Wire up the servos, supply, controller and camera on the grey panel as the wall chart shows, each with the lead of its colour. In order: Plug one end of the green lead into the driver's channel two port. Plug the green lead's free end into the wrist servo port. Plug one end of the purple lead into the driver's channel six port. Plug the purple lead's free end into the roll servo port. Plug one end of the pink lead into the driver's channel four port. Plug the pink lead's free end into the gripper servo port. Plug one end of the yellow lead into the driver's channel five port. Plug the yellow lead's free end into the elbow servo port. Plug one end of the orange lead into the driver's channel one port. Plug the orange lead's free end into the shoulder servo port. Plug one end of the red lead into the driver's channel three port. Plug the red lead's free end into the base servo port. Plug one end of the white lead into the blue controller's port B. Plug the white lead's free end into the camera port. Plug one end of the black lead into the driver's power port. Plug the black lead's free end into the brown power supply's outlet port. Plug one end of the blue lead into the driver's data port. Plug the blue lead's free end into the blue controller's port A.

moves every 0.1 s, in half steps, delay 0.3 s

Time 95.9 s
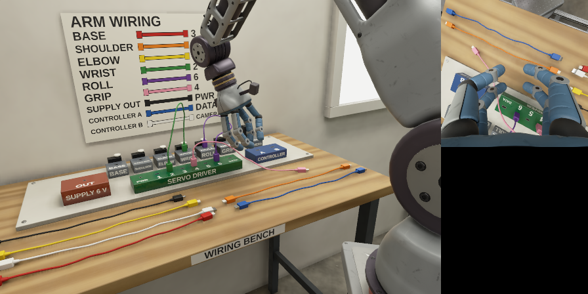C519 R518564440540591487440515421030t518477646i518523647m482523647r482477647e532451382

R557510529482478474500
R557514529482480474500
R555518528480480473500
R555522525482478474500
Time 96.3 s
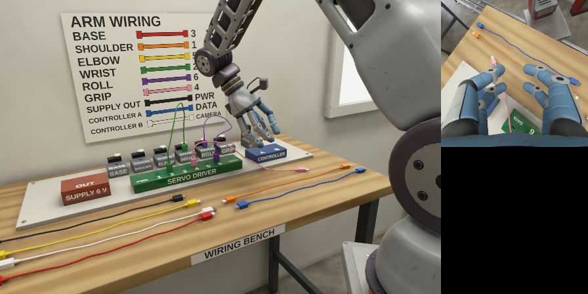C519 R531564447557580483456513411030t518477646i518523647m482523647r482477647e531457390

R550530521484480475500
R546534516486482476500
R537538511487484482500
R529536505490486485500
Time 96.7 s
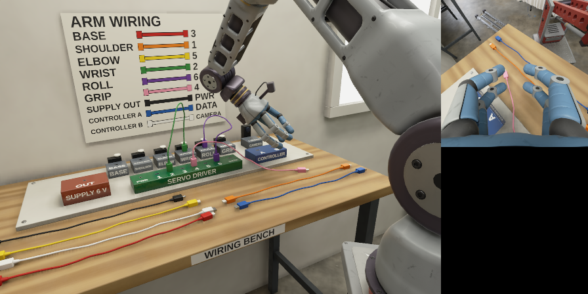C519 R543567453573566482471506404030t518477646i518523647m482523647r482477647e530465398

R520530502492490489500
R511522501495494493500
R504512500
hold
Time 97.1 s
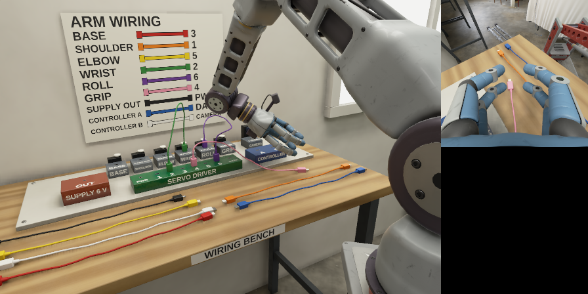C519 R552574455583554486483500401030t518477646i518523647m482523647r482477647e528473403

R500500500
hold
hold
R504506505500496500500i500499500m500499500r500501500
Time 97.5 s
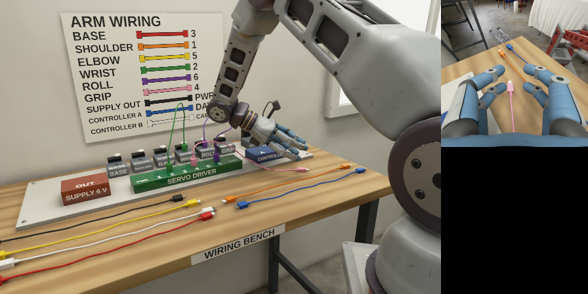C519 R553577455585551487485498401030t518477646i518523647m482523647r482477647e527475405

R511514508502492501500t500506498i500491497m500491497r500509497
R515522510502488501500t500501500i500499500m500498500r500502500
R513526509502488501500t500503500i500495499m500495499r500505499
R508530507502492501500t500509497i500487495m500486495r500514495
R504532502t500500501i500502501m500502501r500498501
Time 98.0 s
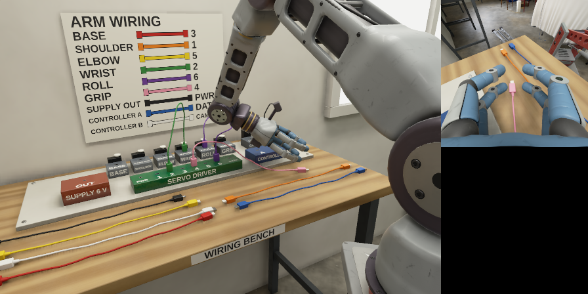C519 R555579456585551490489499401024t518479646i518519645m482519646r482481646e527476405

R502532501i500505502
R500528500
R500518500
R500512500t500499500
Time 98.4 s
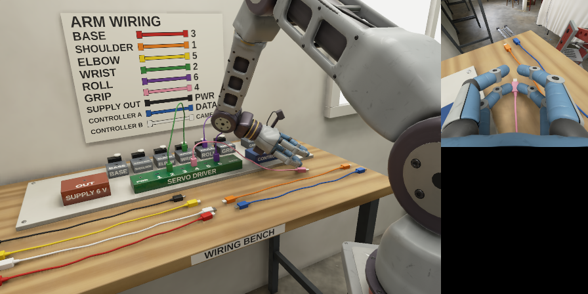C519 R556585457586551494494500400015t518483645i518514644m482514645r482486645e527478407

R500506500
hold
hold
Rt500504500i500496500m500496500r500504500
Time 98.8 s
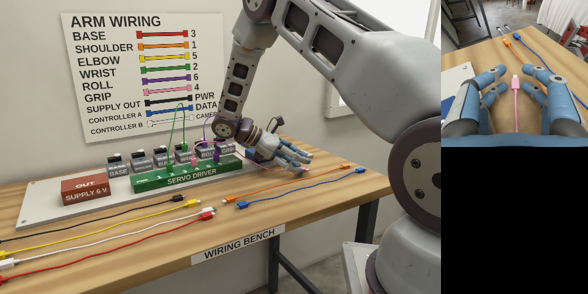C519 R556589458586551495494500400025t518479647i518521647m482521647r482479647e526481409

Rt500505500i500495500m500494500r500506500
Rt500505500i500495500
Rt500505500i500495500m500494500r500506500
Rt500505500i500495500m500494500r500506500
Rt500505500i500495500m500499500r500501500
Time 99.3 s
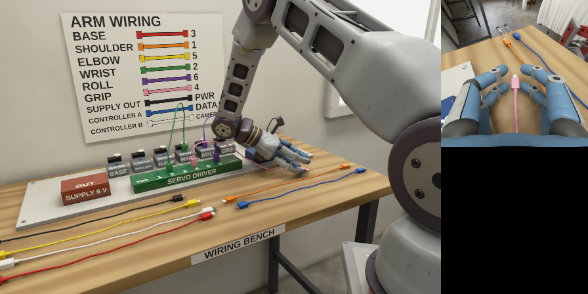C519 R556589458586551495494500400018t518483647i518517647m482517647r482483647e526481409

Rt500505500i500495500
Rt500505500i500495500
Rt500505500i500495500m500499499r500501499
Rt500505500i500494500
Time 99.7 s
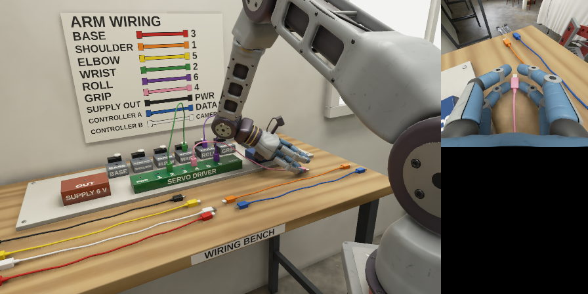C519 R556589458586551495494500400007t518489647i518512647m482515648r482485648e526481409

Rt500503498i500494497m500492497r500508497
Rt500512493i500482489m500478490r500522490
Rt500521486i500469478m500465480r500535480
Rt500527481i500463471m500458471r500542471
